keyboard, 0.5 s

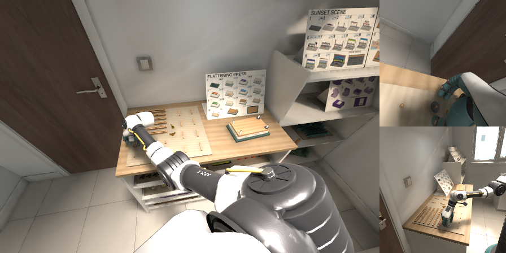R -313 664 500, 0 100 0, -97 0 26, 37, tips 15 20 125, 24 72 125, 7 73 125, -10 40 66, -22 40 59. Base. Head -40 46. Camera 707, 0 72 69, 100 0 0

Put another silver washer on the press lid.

> f16 s1 x1
